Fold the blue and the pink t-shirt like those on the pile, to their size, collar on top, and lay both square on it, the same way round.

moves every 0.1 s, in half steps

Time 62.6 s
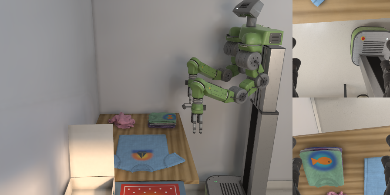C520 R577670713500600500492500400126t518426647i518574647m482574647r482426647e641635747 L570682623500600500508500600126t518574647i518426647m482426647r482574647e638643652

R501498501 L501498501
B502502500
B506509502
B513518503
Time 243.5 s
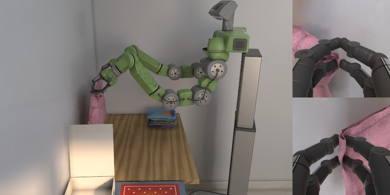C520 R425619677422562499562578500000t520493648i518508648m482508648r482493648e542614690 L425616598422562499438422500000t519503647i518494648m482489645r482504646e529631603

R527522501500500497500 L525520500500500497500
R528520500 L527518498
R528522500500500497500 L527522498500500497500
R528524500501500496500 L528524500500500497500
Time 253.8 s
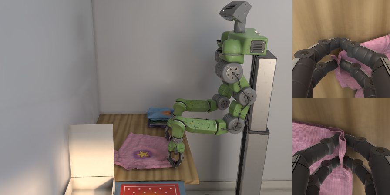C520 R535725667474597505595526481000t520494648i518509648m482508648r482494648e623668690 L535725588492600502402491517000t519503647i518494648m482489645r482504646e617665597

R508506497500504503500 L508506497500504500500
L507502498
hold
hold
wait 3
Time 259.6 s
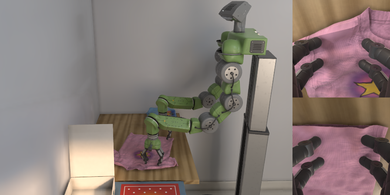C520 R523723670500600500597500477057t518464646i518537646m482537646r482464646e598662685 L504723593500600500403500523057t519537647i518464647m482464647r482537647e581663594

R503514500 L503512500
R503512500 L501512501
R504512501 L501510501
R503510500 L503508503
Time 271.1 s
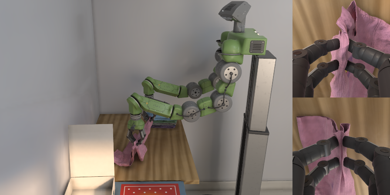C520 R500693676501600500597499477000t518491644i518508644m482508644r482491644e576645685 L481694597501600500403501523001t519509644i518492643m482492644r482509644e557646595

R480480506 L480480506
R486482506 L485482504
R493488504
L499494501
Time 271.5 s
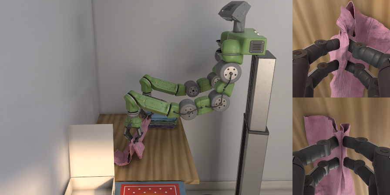C520 R497690677501600500597499477000t518491644i518508644m482508644r482491644e572642685 L478691597501600500403501523001t519509644i518492643m482492644r482509644e553643596

hold
hold
hold
hold
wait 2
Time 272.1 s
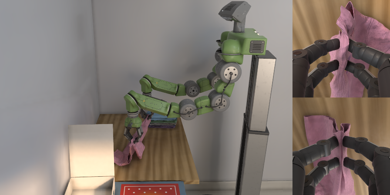C520 R497690677501600500597499477000t518491644i518508644m482508644r482491644e572642685 L478691597501600501403501523001t519509644i518492643m482492644r482509644e553643596

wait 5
R504506501 L504504501
R504512501 L507512501
R506518500 L509516503499500501500
R508518500500502503500 L509514503
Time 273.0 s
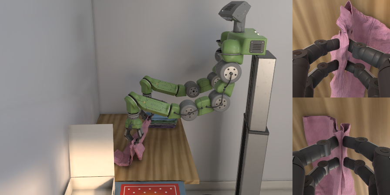C520 R497693677501600500597499477000t518491644i518508644m482508644r482491644e573644685 L478693597501600500403501523001t519509644i518492643m482492644r482509644e554645596

R508516500 L510514501
R511514500 L513512498
R513512498500500503500 L516510498500500503500
R516510498 L518506498
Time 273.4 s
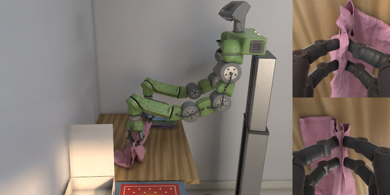C520 R499696676499600500597501477000t518491644i518508644m482508644r482491644e575646685 L480696597500600500403500523001t519509644i518492643m482492644r482509644e556647596

R520506497500500503500 L523506497501500504500
R524504495501500504500 L524504495501500504500
R530506495501500504500 L530506495500500506500
R532506495501500504500 L531504494
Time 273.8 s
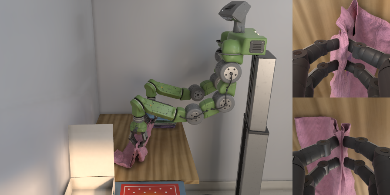C520 R503698675497600501597504477000t518491644i518508644m482508644r482491644e581650685 L485698596497600501403497522001t519509644i518492643m482492644r482509644e563651595

R534506494 L534506494500500503500
R534506494500500503500 L532504492501500504500
R534508494501500504500 L532508492501500504500
R534510494501500504500 L531510494501500504500
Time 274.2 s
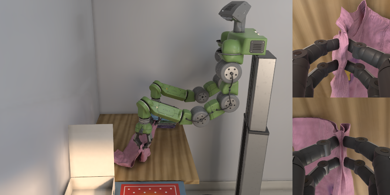C520 R510699674494600502597506477000t518491644i518508644m482508644r482491644e588654685 L491699595494600501403494522001t519509644i518492643m482492644r482509644e570654595

R531512494500500506500 L530510495500500506500
R528516494500500506500 L528514494500500506500i500529482
R528518494502500507500 L528518494502500507500
R527520495503500506500 L527520495503500506500r500469481
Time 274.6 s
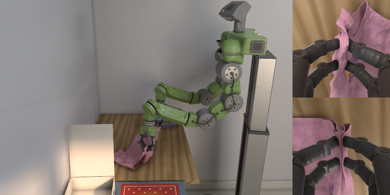C520 R515702673490599502597511477000t518491644i518507644m482508644r482491645e596658685 L496702593490599502403489522001t519509644i518492643m482492644r482509644e578658594

R527522495502500507500 L527522495502500507500
R527524495500500506500 L527522495
R527524495500500506500 L527524495502500507500
R527524495502500507500 L527524495502500507500
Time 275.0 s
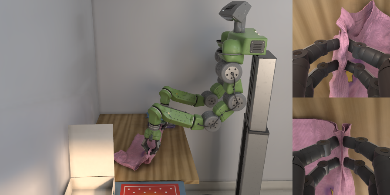C520 R520707672486599503596515477000t518491644i518507644m482508644r482491645e603662686 L501707592485599503404485522001t519509644i518492643m482492644r482509644e586661594

R527524495502500507500 L527524495502500507500
R527524495502500507500 L524522495502500507500
R524522495502500507500 L524520495502500507500
R524522495502500507500 L524520495500500506500
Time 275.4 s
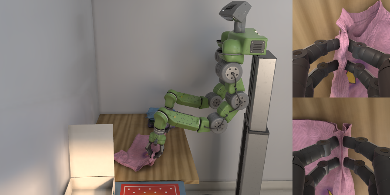C520 R525712670481598505595520477000t518491644i518507644m482508644r482491645e611665687 L506712591481598504405480522001t519510644i518492643m482492644r482509644e594664594

R523520497 L524522495500500506500
R523520497501498504500 L521520495500500506500
R521520495500500506500 L524520495501500504500
R523520494502500507500 L521518495502500507500
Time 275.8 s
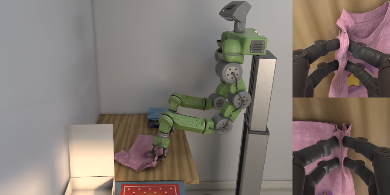C520 R529717669477597505595524477000t518491644i518507644m482508644r482491645e617666688 L510717590477597505405477522001t519510644i518492643m482492644r482509644e601665595

R521518495502500507500 L521520495
R520518497 L520516497501500504500
R520518497501500504500 L520516497501500504500
R518516495501500504500 L518516495500500506500
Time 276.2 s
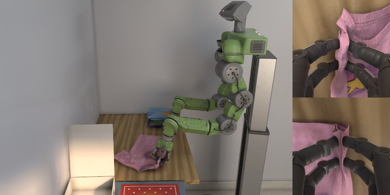C520 R533721669474596507594527478000t518491644i518507644m482508644r482491645e622668690 L514721589474596506406473522001t519510644i518493643m482492644r482509644e607666595

R520516497501500504500 L518514495
R517512497 L518512498501500504500
R517512497500500503500 L516510498
R514512497 L514512497500500503500
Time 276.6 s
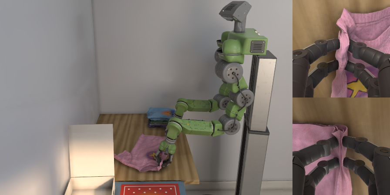C520 R536724668471596507593530478000t518491644i518507644m482508644r482491645e626668691 L517724589471596507407471521001t519510644i518493643m482492644r482509644e611667596

R513510498500500503500e509500503 L514510497500500503500e516512504
R513508498e506498503 L513508498e514516503
R510506498500500503500e511502505 L507504498e507508501
Re506500503 Le503502500
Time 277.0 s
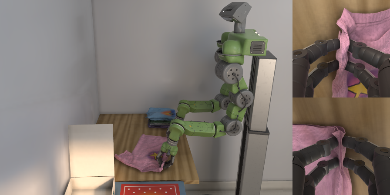C520 R538726667470595507593531478000t518491644i518507643m482508644r482491645e628668692 L519726588470595507407470521001t519510644i518493643m482492644r482509644e614668597

hold
hold
R501498501
hold
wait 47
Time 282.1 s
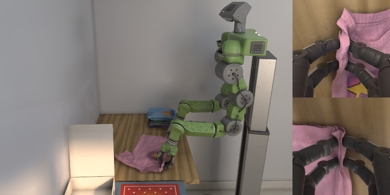C520 R538726667470595507592531478000t518491644i518507643m482508644r482491645e629668692 L519726588470595507407470521001t519510644i518493643m482492644r482509644e614669597

R503498500 L506498500
R504498499500500497500t500517491i500475486m500473485r500528484 L506498500501498499500t500481490i500526485m500527485r500473484
R507498498499500496500t500507497i500490496m500488495r500513494 L507498498500498497500t500487494i500518491m500520491r500480490
R506498500t500495502i500505502m500504502r500497501 L506496497500498497500t500498499i500503499m500504499r500496498
